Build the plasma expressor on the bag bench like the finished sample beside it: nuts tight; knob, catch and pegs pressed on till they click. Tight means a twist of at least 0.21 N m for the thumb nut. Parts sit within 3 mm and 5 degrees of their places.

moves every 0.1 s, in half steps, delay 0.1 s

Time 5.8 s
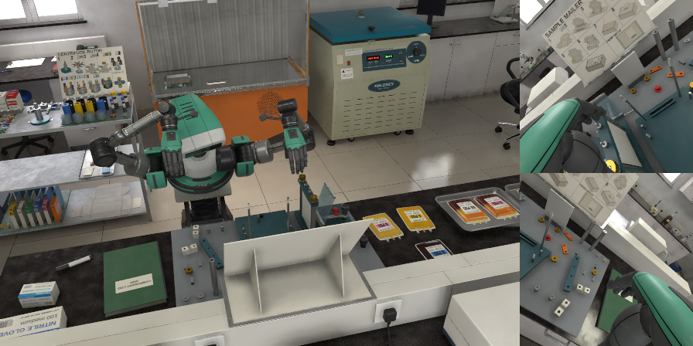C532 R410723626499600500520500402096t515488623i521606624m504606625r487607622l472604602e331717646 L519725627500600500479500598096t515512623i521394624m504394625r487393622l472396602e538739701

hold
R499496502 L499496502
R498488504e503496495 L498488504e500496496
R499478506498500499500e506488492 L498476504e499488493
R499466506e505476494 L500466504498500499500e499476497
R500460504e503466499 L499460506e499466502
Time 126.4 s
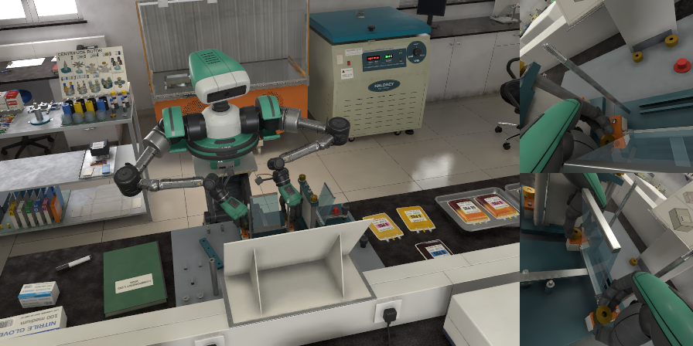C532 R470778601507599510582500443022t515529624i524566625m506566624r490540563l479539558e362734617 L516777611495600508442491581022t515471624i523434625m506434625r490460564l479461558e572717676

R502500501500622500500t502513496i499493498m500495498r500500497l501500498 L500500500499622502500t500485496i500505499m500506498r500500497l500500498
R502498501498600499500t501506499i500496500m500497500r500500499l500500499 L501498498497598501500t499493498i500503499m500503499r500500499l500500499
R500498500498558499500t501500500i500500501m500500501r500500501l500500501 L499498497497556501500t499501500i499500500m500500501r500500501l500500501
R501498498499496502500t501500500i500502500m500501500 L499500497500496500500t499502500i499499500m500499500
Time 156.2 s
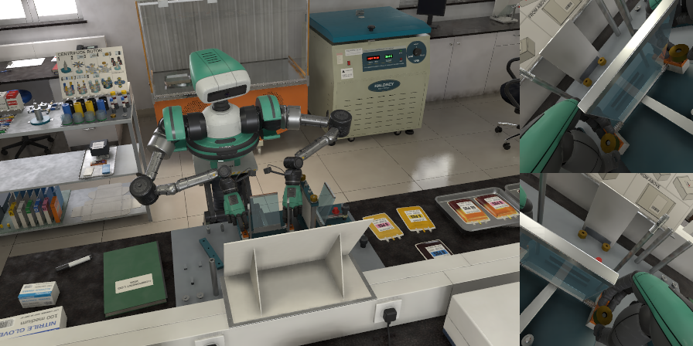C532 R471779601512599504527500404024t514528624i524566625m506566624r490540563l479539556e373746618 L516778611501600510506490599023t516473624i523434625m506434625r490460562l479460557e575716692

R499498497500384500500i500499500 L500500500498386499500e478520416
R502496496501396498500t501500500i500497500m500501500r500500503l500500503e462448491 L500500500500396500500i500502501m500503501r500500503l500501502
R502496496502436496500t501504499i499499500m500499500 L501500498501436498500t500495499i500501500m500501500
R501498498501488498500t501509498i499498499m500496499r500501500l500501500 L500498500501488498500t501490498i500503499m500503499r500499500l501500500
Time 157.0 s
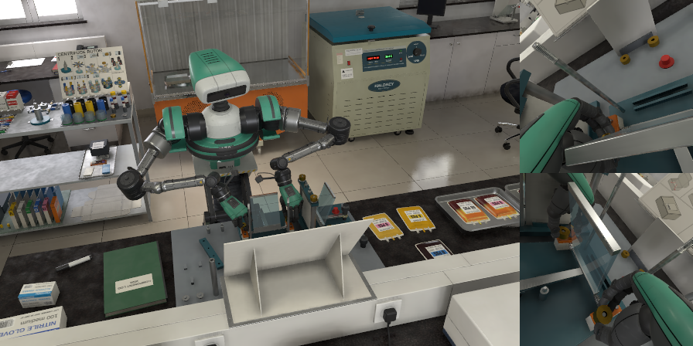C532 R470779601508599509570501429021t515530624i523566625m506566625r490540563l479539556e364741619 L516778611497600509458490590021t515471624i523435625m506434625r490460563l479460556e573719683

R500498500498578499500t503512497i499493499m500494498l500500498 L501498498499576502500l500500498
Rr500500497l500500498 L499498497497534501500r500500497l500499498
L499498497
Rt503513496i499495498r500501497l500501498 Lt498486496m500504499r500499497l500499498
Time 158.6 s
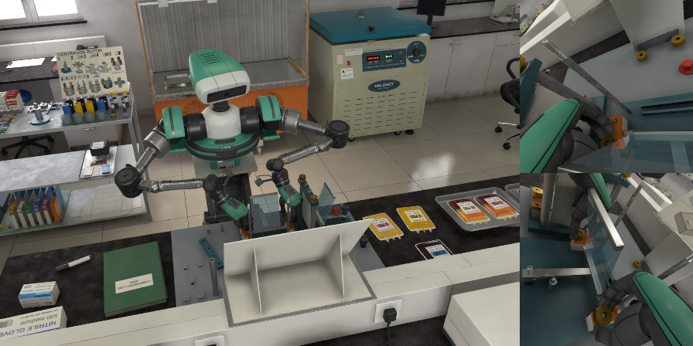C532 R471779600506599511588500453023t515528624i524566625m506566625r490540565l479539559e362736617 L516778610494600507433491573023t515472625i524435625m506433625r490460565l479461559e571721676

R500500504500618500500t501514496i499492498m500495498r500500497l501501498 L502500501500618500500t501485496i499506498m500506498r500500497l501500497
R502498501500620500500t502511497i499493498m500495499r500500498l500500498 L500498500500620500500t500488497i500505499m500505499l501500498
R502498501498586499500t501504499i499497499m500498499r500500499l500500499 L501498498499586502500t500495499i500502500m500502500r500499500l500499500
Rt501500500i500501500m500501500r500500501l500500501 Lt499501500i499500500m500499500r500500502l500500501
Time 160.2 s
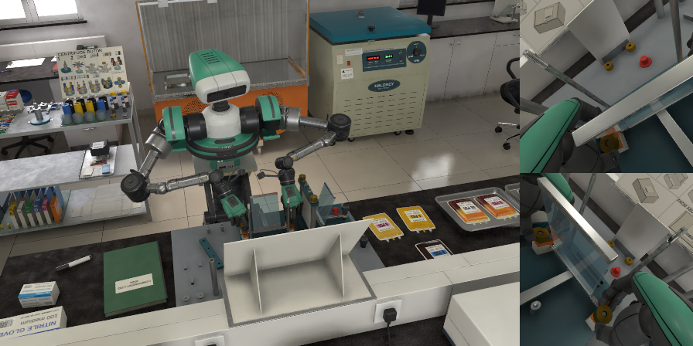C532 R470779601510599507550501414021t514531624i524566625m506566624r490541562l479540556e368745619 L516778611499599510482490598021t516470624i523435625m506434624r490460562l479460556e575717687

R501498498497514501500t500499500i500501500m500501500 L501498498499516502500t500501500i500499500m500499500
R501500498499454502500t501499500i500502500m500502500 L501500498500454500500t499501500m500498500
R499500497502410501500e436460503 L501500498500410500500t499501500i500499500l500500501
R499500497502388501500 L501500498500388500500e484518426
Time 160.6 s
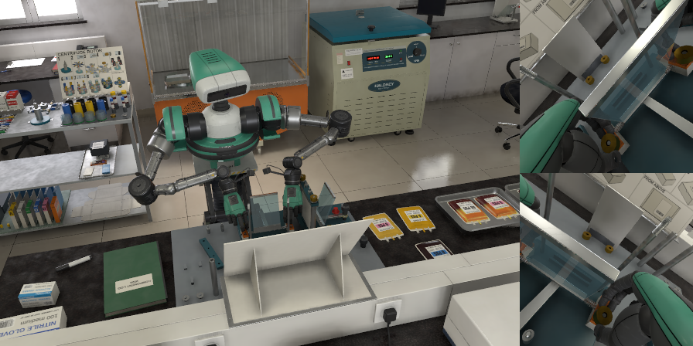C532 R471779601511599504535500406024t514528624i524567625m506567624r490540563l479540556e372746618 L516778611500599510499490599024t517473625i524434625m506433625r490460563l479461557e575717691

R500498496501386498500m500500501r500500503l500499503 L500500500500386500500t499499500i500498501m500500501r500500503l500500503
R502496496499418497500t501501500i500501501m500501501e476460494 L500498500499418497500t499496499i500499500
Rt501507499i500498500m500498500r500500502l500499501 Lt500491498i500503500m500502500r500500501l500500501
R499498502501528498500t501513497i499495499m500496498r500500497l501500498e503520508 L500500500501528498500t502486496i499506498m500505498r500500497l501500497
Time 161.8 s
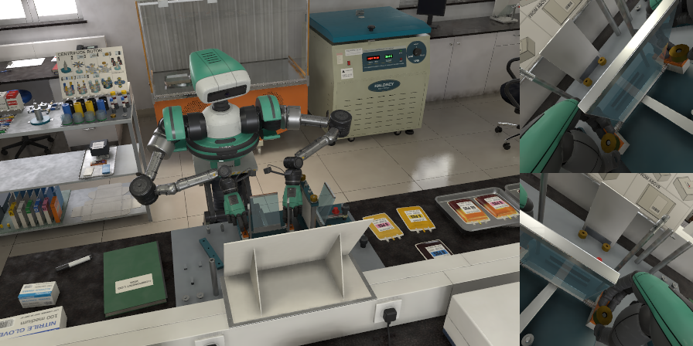C532 R471779601512599504527500404024t514528624i524567625m506567625r490540562l479539556e373746617 L516778611500600510506490599024t516473624i524434625m506434625r491460563l479461557e575716692

R499500497500388500500i500499500 L501498498498388499500
R502496496501398498500t500499500i500498500m500498500r500500503l500500503e466448491 L501498498498398499500i500503500m500502501r500500503l500500503
R502496496499434497500t500502500i500499500m500499500 L500500500501434498500t500496499i500501499m500501500l500500502
R501496498499482497500t501508498i500498499m500497499r500500501l500501500 L500500500501482498500t501490498i500503499m500503499r499500500l501500500
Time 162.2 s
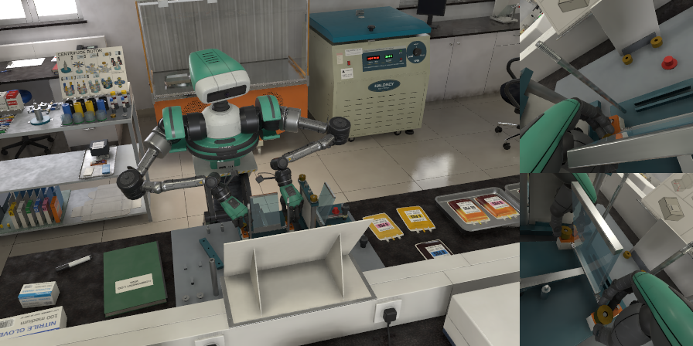C532 R471779601506599511583501444025t515528624i524567625m506568625r490540563l479539558e363738618 L516778611494600507441491580025t515474624i523434625m506433625r491460564l479461558e572720679

R499500502500544500500t501514497i499496499m500496499r500500497l501500497e508532511 L500500500503546499500t501485496i499505498m500504498r500500497l501500497
R498500504502592501500t501515496i499495499m500496499l501501497 L500500500502594501500t501487497i499504499
R501500503500618500500i499494499m500495499r500500497l501501497 L500498500500618500500t501487497i499505499m500504499r500500497l500500497
R502500501498620499500t502510498i499494499m500495499l500500498 L500498500497618501500t500490497i500504499m500503499
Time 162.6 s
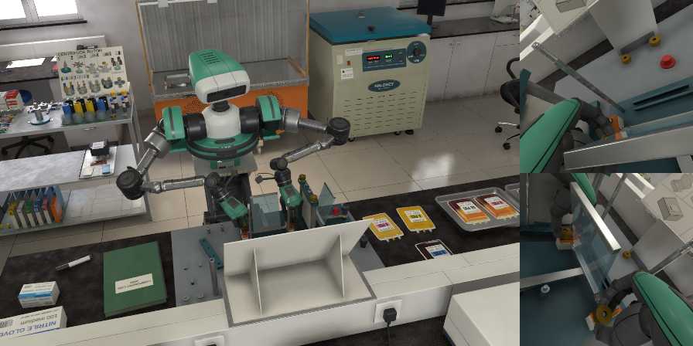C532 R470779601508599509572501430021t514530624i523567625m506566625r490540563l479539557e364740619 L516778611496599509457490590021t515471624i523435624m506434624r490460563l479461557e573719682

R502498501498584499500t501503499i500498499m500498499r499500500l500499500 L501498498497582501500t500496499i500502499m500501499r499500500l501500500
R501498498498534499500t501500500i500501500m500501500r500500502l500499501 L501498498499534502500t500501500i500500499m500500499r500500502l500500502
R501500498499470502500t501499500i500502500m500502500l500500502 L501500498500470500500t499501500i500499500m500499500
R501500498499420502500 L501500498500420500500l500500501e493508458
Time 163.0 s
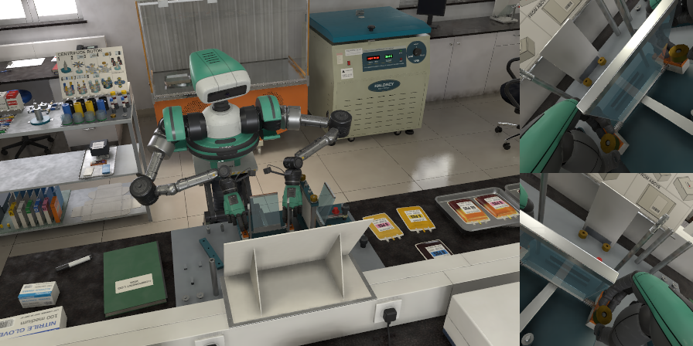C532 R471779601513599503524500403023t514528624i523567625m506566625r490540562l479539556e374747618 L516778611501600510511490599023t517472624i524434624m506434624r490460562l479461556e575716692

R499500497502390501500 L500500500500392500500
R500500496503384499500i500499500m500499500e445448498 L501498498498384499500
R502498496501408498500i500496500m500496500r500500503l500500503e469452491 L500498500498406499500i500502501m500503501r500500503l500500503
R502496496499450497500t501506499i500499500m500498500r500500502l500500502 L500500500501448498500t500495499i499500500m500501500r500500502l500500502
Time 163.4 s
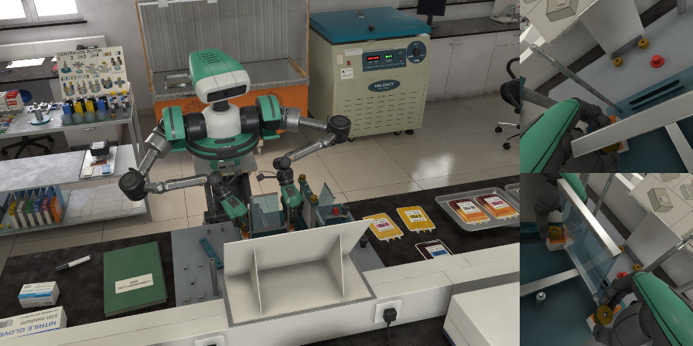C532 R471779601507599510577501436025t515528624i523568625m506568625r490540563l479539557e364740618 L516778611495600508450490586025t515473624i524434625m506433624r490460563l479461557e573719681

R500498500499508497500t501511497i500497499m500497499r500500499l500500499e499512506 L502500501501508498500t501489497i499502499m500503499r500499499l500500499
R498500504500566500500t501516496i499496499m500496498r500500497l501500497e513542514 L500500500500568500500t502487497i499503499m500503498r500500497
R498500504500606500500 L500500500500608500500
R501498503500622500500i499494499m500495498r500500497l501501498 L500498500500622500500t500487497i500504499m500504499r500500497l501499498
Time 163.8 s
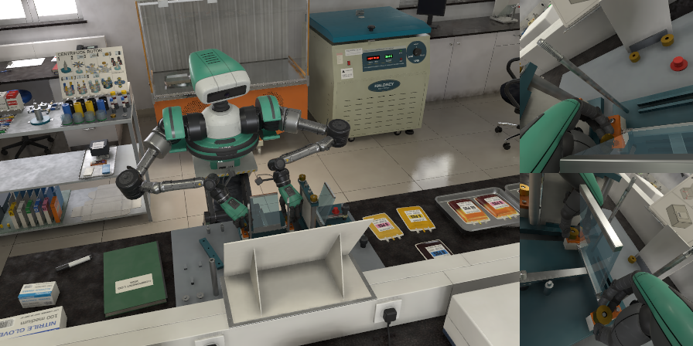C532 R470779601507599510579501439021t515530624i524566625m506566625r490540564l479539557e363740619 L516778611495600508446491584022t515471624i523435624m506434624r490460563l479461557e572720680

R502498501498606499500t502512497m500493498r500500497l501501498e574532489 L500498500499606502500t499488497r500500497l501499498
R501498498498564499500l500500498 L499498497497564501500t499488497i500506499m500506499l501499498
Rm500494498r500500497l500500498 Lm500506498r500500497l500500498
L499498497l500500498
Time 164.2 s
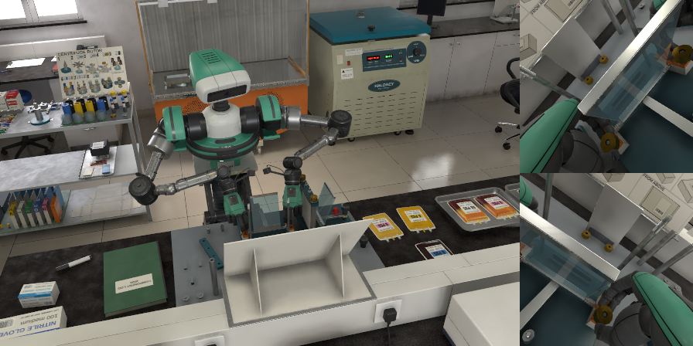C532 R471779601512599503525500403021t514530624i523566625m506565625r491540560l479540555e374747618 L516778611501600510510490599021t516471624i523435625m506435625r491460560l479460555e575716692

Ri499496498m500496498r499501497l500501498
Rt502510497i500497499m500497499 Lt499488497i499503499m500504499r500499499l500500498
Rt501504499i500499500m500499500r500501500 Lt500495499i500501500m500501500l500499500
R501498498t500499500i500500501m500500501r501499501l500499501 L501500498500498500500t500501500i500499500m500499500r500500501l500500501
R501498498500466500500t500499500i500501500m500501500 L501500498502466501500t500501500i500499500m500499500
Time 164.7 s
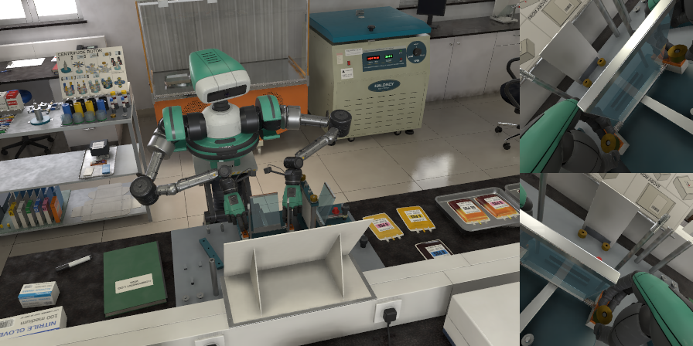C532 R471779601512599503523500403022t514529624i524566625m506566625r490541557l479541552e375747618 L516778611501600509512491599021t516471624i523435625m507435625r491459558l479460552e575716693

R501500498500422500500t500499500i500502500m500502500e440466503 L500500500502424501500t500501500i500498500m500498500e494508456
R499500497500392500500t500499500 L500500500500394500500t500501500
R499500497500388500500i500501500e444450500 L500500500499388497500m500499500
R502496496501404498500t500501500i500499500r499500508l501499506 L500500500501404498500t499499500r499500507l500501506
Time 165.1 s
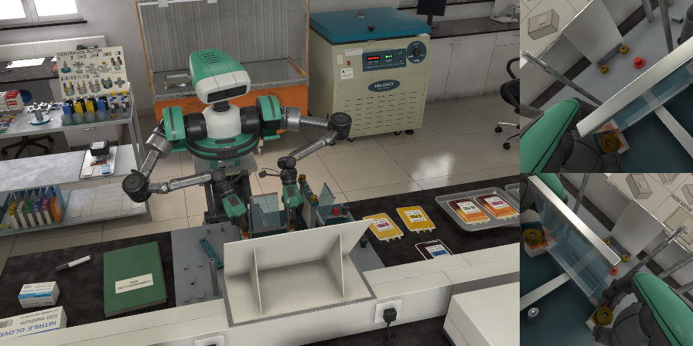C532 R471779601509599508561501421026t515527625i524568625m506568625r491540559l478540553e366742618 L516778611497600509470490595026t516474625i524433625m507433625r491460559l479460554e574718686

R503496499502442496500t501507498i500497499m500497499r499501507e485470494 L500498500501442498500t500493499i500502500m500502500r499500506
R502498501501494498500t501512497i499495499m500495498r499501503l500500502e496504503 L502500501501494498500t500488497i499505499m500505499r500499502l500500502
R499500502500556500500t502516496i499494499m500493498r500500497l500500498e510534512 L500500500500556500500t501484496i499507498m499506498r500500497l501499497
R500500504500600500500r500500497 L500500500500600500500r500500497l501499497
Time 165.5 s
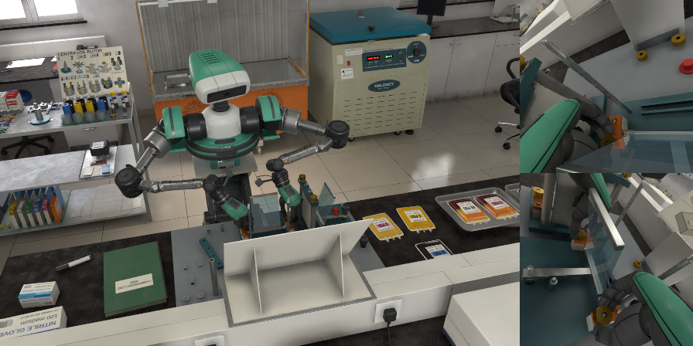C532 R471779600505599511588500452023t515528624i524566625m506566625r490540565l479539558e362737617 L516778610494600507434491575023t515472624i524435625m507434625r490460564l478461559e571721676

R501500503498622499500r500500497l501501498 L502498501500620500500m500506498r500500497l501499498
R502498501498614499500t501509498i499496499m500496499l501501499 L502498501500614500500t500490498i500503500m500504499l500500499
R500498500498574499500t501502499i500499499m500499499r500500501l500500501 L501498498497574501500t499498500i500501500m500501500r500500501l500501500
R501500498500522500500t500499500i500501500m500501500 L501498498497520501500t499501500i499500500m500499500l500501501
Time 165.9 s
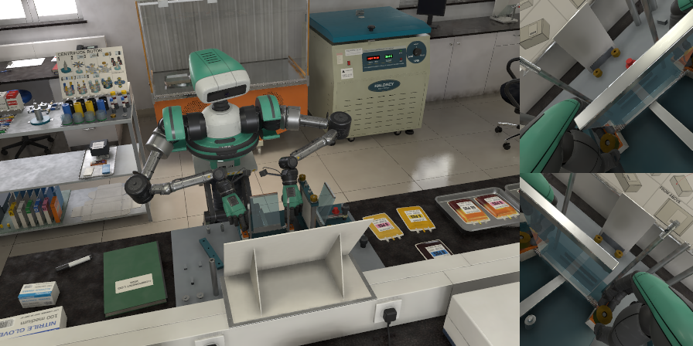C532 R471779601511599505535500406021t514529624i524566625m506566625r490540561l479540555e372746619 L516778611500599511499489599021t517471624i524435625m506434625r490459560l479459555e575717690

R501500498500454500500t501499500i500502500m500501500 L501500498499454502500t499502500i499499500l500500501
R499500497502404501500m500501500e431456502 L501500498500404500500
R499500497500380500500t501500500 L501500498500380500500m500499500
R502498496501384498500t501502500i500498500m500498500r500500504l500500503e454446494 L500498500498384499500t499497499i501499500m500502500r500500504l501501504
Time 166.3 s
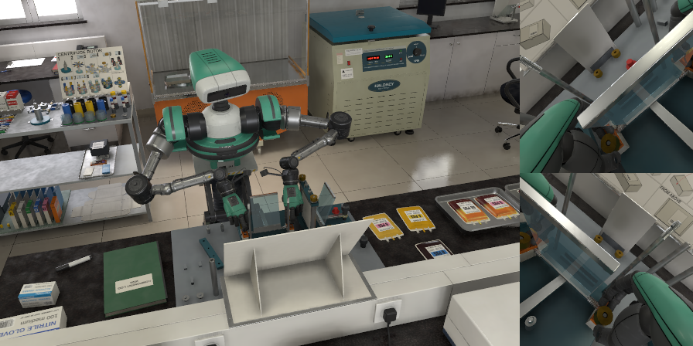C532 R471779601510599507552501415025t514527624i524567625m506567625r490540563l479539557e368744619 L516778611498600510480490597025t516474625i523434625m506433625r490460562l478460556e575718688

R502496496499424497500t501504499i500499500m500499500r500500503 L502500501501424498500t499494499i501501500m500501500l501501503
R501496498499474497500t501509498i500497499m500497499r500501501l500500501 L502500501501474498500t500489497i500504499m500503499r500500501l500500501
R500500504501538498500t501515496i499495499m500495498r500500497l501500497e506528510 L500500500501540498500t501485496i499506498m500506498r500500497l500500497
R500500504500588500500l501501497 L500500500500590500500t501485496i499505499l501500497
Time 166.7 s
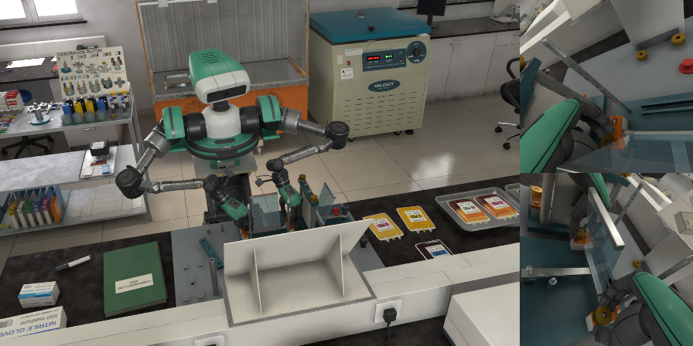C532 R471779600505599510588500453023t515528624i524566625m506566625r490540565l478539559e363737618 L516778610494600507433491573023t515472624i524435625m506434625r490460565l479461559e571722676

R501498503500616500500i499494499r500500497 L500500500500618500500r500500497l501499497
R501498503500620500500m499494498r500500497l501500498e576542492 L500498500499620502500r500500497l501499498
R502498501498588499500l500500498 L501498498499586502500i499505498l500500498
R500498500498542499500t503513496r500500497l500500498 L501498498497542501500r500500497l500500498
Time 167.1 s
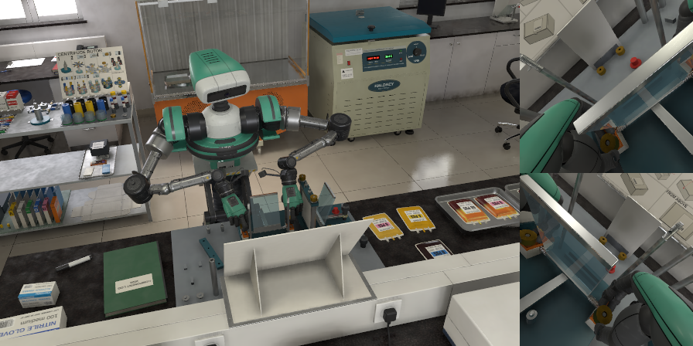C532 R471779601511599506540501408021t514530624i524566625m506566624r490540562l479540556e371746619 L516778611500599510494490599021t516470624i523435625m506434625r490460561l479460555e575718690

Rr500500497l500500498
Lt499487496i500505499r500499497l500499498
R501498498r500501498l500501498
Rt502510498i499496499m500497499 Lt499490497i500504499m500503498
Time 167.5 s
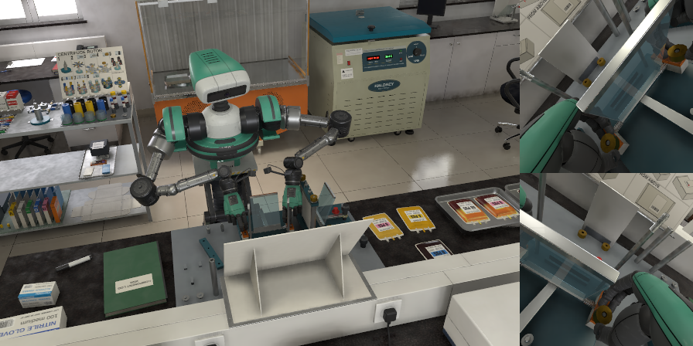C532 R471779601513599503523500403021t515530624i524566625m506565624r491540558l479540553e375748618 L516778611501600509512491599021t516471624i523435625m506435625r490460558l479460553e575717693

R501498498500502500500t501504500i500499500m500499500r500500501l500500501 Lt500497499i499501499m500501499r500500501
R501498498500494500500t500499500i500501500m500501500e496490495 L499498497500494500500t500501500i499499500m500499500r500501501l500501501
R501500498500454500500i500502500m500502500e462474499 L501500498502456501500t500501500i499498500r500501501
R501500498500410500500t500499499i500502500 L500500500502412501500t500501500m500498500
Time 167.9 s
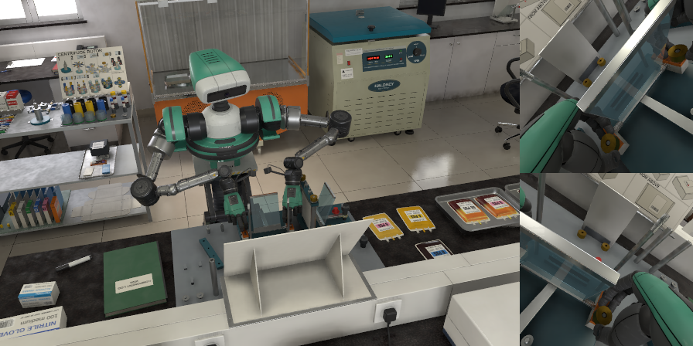C532 R471779601512599503524500403023t514528625i523566625m506565625r491540558l479540553e375748618 L516778611501600509510491599023t517472624i523435624m506434624r491459558l479459552e575717693

R499500497500386500500i500501500 L500500500500386500500i500499500m500499500
R499498497501384498500i500499500m501501501r500500504l500499504e452450497 L500498500499384497500t499500500i501498501m500500501r500500505l501501504e474526412
R501496498501414498500t501501500i500499500r499500507l500499506 L500498500499414497500t499498500m500499501r499500508l501501507
R501496498t501506499i500497499m500498499r499500505l500500504 Lt499493499i500501500m500502500r499499506l500500505
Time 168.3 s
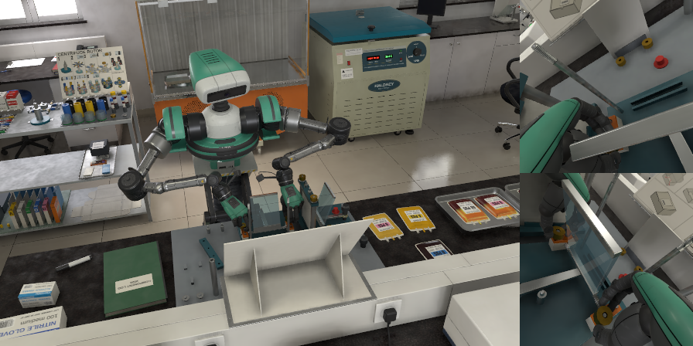C532 R471779601506599510579501439026t514527624i523568625m506567625r491540560l479540554e363739618 L516778611495600508447490584026t516474624i523433625m506433625r491460559l479461554e572721681

R501500503501520498500t501511498i500495499m500495498r500501500l500501499e503518508 L502500501501520498500t501487497i499506499m500505498r500499499l500499500
R498500504500576500500t501514497i499494499m500494498r500500497l501501497 L502500501502576501500t501485496i499507498m500506498r500500497l501500497
R500500504500612500500i499495499m500496499r500500497 L500500500500612500500t501485496i500506499m500506498r500500497l501499497
R502500501498622499500i499493498m500494498r500500497l501501498 L500500500499622502500r500500497l501499498
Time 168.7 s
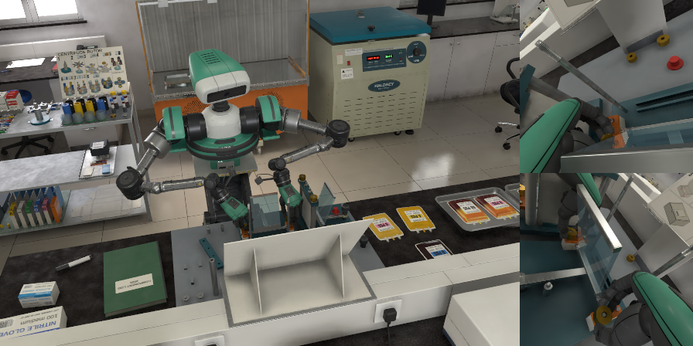C532 R470779601507599510577501436021t514530624i524566625m506566624r490540563l478540557e363740619 L516778611496600509449490586021t516471624i523435625m506434625r490460563l479461557e573721681

R502500501498600499500t503511497r500500497l500500498e570534491 L501498498497598501500t499487496l500500498
R500498500498554499500t504512497l500500498 L501498498497554501500r500500497l500500498
Rr500501497l500500498 Ll500500498
R499500497500504500500 Lt497487496r500499497l500499498
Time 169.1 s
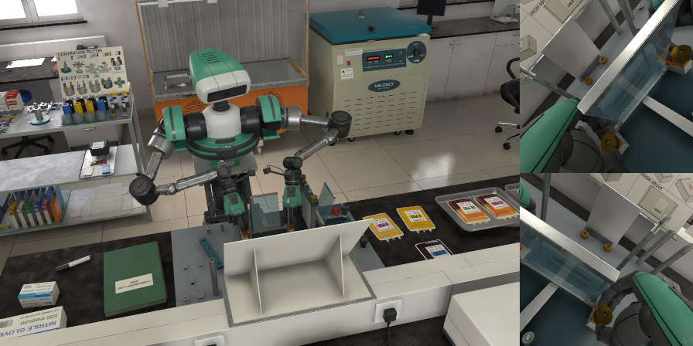C532 R471779601512599503524500403021t513530624i524565625m507566624r490540560l479540554e374747618 L516778611501600510510490599020t518470624i524435625m506435625r490460560l479460554e575717692

Rt505513497r500501498l500501498
R501498498
Rt504510498i499496499m499496499r500501499 Lt497490498i499503499m500504499l500499499
Rt501503500i500499500m500499500r500501500l500500501 L499500497500502500500t499497500i500501500m500501500l501500500
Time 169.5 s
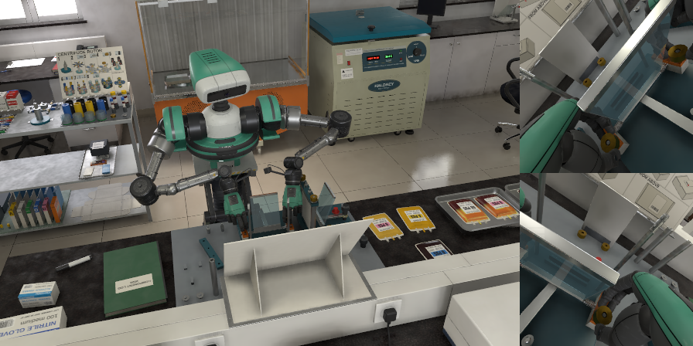C532 R471779601512599503522500403021t513529624i524565625m507565624r490541557l478541552e375747618 L516778611501600509511491599020t518470624i524435625m506435625r490459557l478459552e575717693

R501500498500494500500t500499500i500501500m500501500r500500501l500499501 L499500497500496500500t500501500i500499500m500499500r500500501l500500501
R501500498499454502500i500501500 L501500498502456501500m500498500l500501501
R501502498499410502500t500499500i500502500m500502500 L500500500502412501500t500501499i500498500m500498500
R499500497500388500500e428452503 L500500500500388500500e484520426
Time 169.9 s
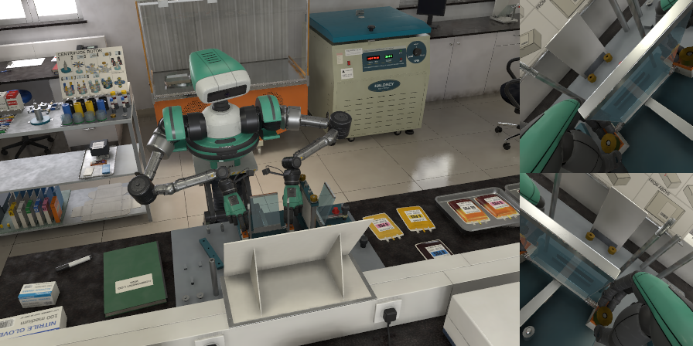C532 R471779601511599505540500409024t513527624i524566625m507567625r490541558l478540553e373746618 L516778611499600510493490599024t518473624i524434625m506434625r490459558l478459553e575718691

R499498497501386498500t502501500m500501501r500499502l501500502e448444496 L500500500499386497500t498500500i500501500r500501502l500501502
R499496497502414496500t502503499r500499508l501499507 L503498499499414497500r500501508l501501507
R501496498502456496500t502508498i499497499m500498499r500499507l501499506 L502498501501454498500t498494499i500503499m500503499r500500506l501501505
R501500503501516498500t501513497i499495499m499495498r499501502l500500501e503518508 L502500501501514498500t500488497i499505498m500505498r499499501l501500501
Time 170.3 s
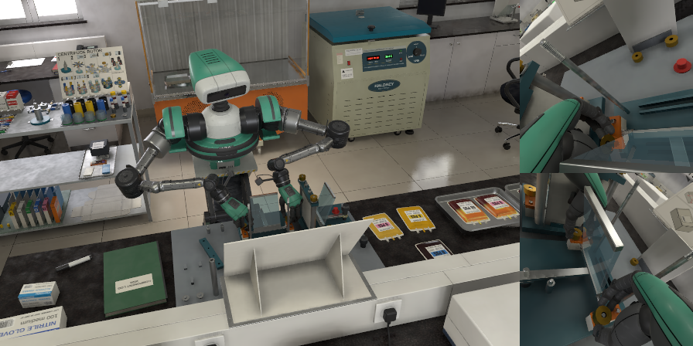C532 R471779600506599511588500453025t515528624i524567625m507568625r491540563l479539557e362737617 L516778610494600506433491574025t516474624i524434625m506433625r491460563l479461557e571722678

R501500503500572500500t501513497i499495499r500500497 L499500502500572500500t501485496i499506498m500506498r500500497l501500497
R500500504500608500500t502513497i499495499m500496499l501500497 L500500500500610500500t500488497i499504499m500504499r500500497
R501500503500622500500t504513497i499494499r500500497l501501498 L502500501500622500500t499488497m500505499r500500497l501500498
R502498501498604499500m500495499r500500497l501501498 L501500498499602502500t497489497i499505499r500500497l500500498
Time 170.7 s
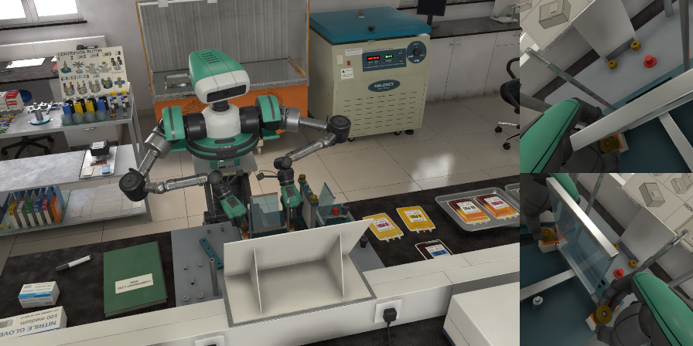C532 R470779601510599508556501417021t512531624i524566625m506566624r490540562l479540556e365742619 L516778611498600510476490597020t518471624i523436624m506435624r490460561l479461555e574720685

R501498498498560499500l500500498 L501498498497558501500t496489497l500500498
Rt507513496r500501497l500500498 L498498499497522501500t495489497m501503499r500499497l500499498
hold
Rt508513497m500495498l500501498
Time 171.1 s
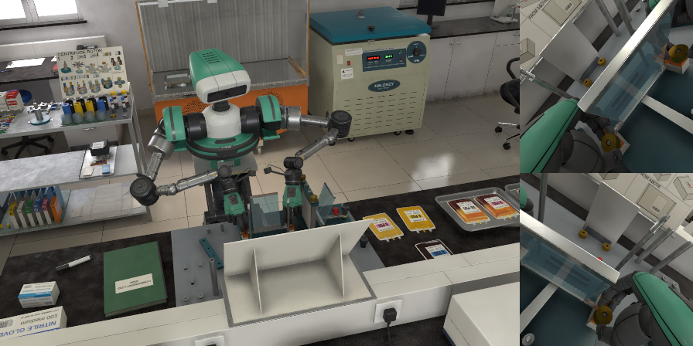C532 R471779601513599503523500403020t511530624i524565625m506566625r490541558l479540553e374748618 L516778611501600509511491599020t519471624i523435625m506436624r490459558l479460553e575717693

Rt507510498i499496499m500496499 Lt495491497i500504499m500502499l500499499
R501498498499504502500t502504499i500498499m500498499l501500500 Lt498497499i500502500m500501500l500500499
R501500498499498502500t499500500i500501500m500501500r500500501l500499501 L498500499502496501500t500501500i500499500m500499500r500500501l500500501
R501500498500460500500t500499500 L500500500502460501500t500501500l500501501
R499500497500414500500t501499500i500502500m500502500 L500502500502416501500t500501500i500498500m500498500
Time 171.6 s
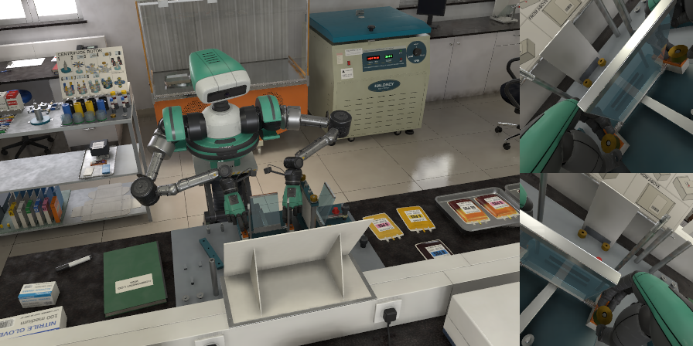C532 R471779601512599503523500403022t510529624i525565625m506566625r490541558l479541552e375748618 L516778611501600509511491599022t519472624i523435625m506436625r490459557l479460552e575717693

R499500497500386500500t501498500i500503500m500503500 L500500500501386498500t500502500i500497500m500498500e483518424
R499500497501380498500t504501500i499500500m500501500r500499504l501499504e447446497 L501500498501380498500t496500500r500501504l501501504
R502496496502412496500i499496500m500501500r500499508l501499507 L503498499499410497500t496496500m501499500r500501508l501501507
R502496496502456496500t503500500 L502500501499454497500i500498500
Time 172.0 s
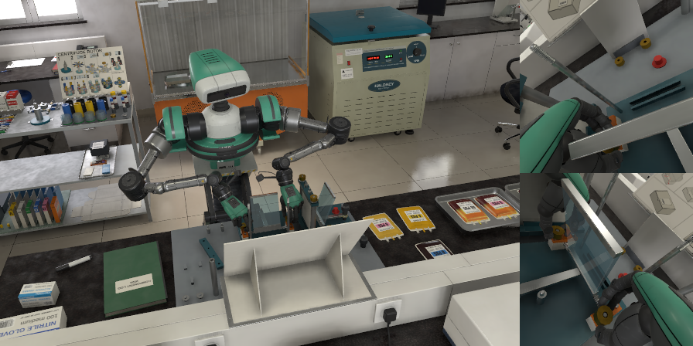C532 R471779601506599510579501438026t512527624i524568625m506569625r491541559l479540554e364740618 L516778611495600508447490585026t519474624i523432625m506433625r491459559l479461554e572720680

Ri500496500 Lt499500500i500499500
Rt501508499i500499500m500498500r499500500e496492498 L502500501501500498500t500491498i500504500m500504499r499500500l500499500
Rt501515497i499496499m500495499r500500497l500500497 L502500501500528500500t501483495i499508499m499508498r500500497l500500497
Rt501512497i499497499m500496499 L500500500502562501500t501478493i499510498m499510497
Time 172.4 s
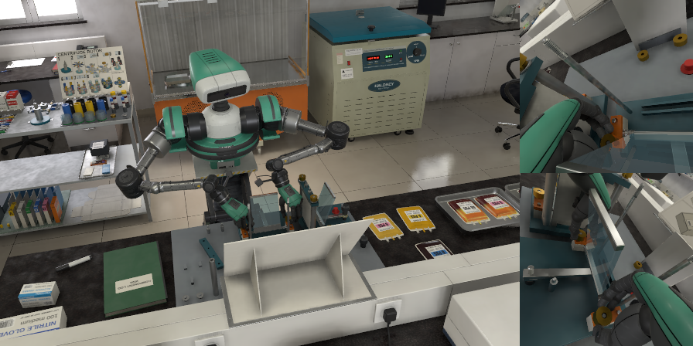C532 R471779600506599511589500455025t515527624i524565626m506569625r490540566l479539560e362737618 L516778611495600506432492572025t516473624i523431625m507433625r490460566l479461560e571722676

Rt500511497i499494498m500496499r500500497l501500497 L501500498500580500500r500500497l501500497
Rt500513497i499493498m500495499r500500497l501501497 L501500498500576500500t500479493i499509498m500510497r500500497l501499497
Rt501515496i499492498 L501498498499568502500t497479493
Rt502518495i499491498m500494498r500500497l500500498 L499498497499560502500t495480493m501508497r500500497l500500498
